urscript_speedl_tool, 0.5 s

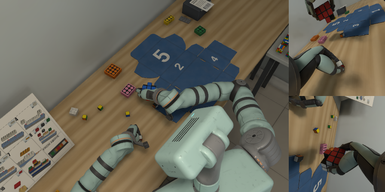R 12 1046 687, 10 71 70, -99 0 15, 50, tips 13 11 104, 20 74 105, 6 74 105. L -31 1164 532, 33 94 3, 11 0 -99, 7, tips 13 -25 105, 13 -52 106, 6 -37 62. Base. Camera 1185, -1 84 54, 100 1 0

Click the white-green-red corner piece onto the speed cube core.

speedl(in_tool([0.015, 0.005, -0.001, 0.03, 0.00, 0.03]), a=5) # right
rq_move(144) # right
set_thumb([0.000, 0.000, 0.000]) # right
set_index([0.000, 0.000, 0.000]) # right
set_middle([0.000, 0.000, 0.000]) # right
speedl(in_tool([-0.066, -0.045, -0.086, -0.02, -0.66, 0.45]), a=5) # left
rq_move(255) # left
set_thumb([0.002, -0.015, -0.004]) # left
set_index([0.003, 0.014, -0.004]) # left
set_middle([0.000, 0.000, -0.009]) # left
set_base([0.000, 0.000, 0.000])
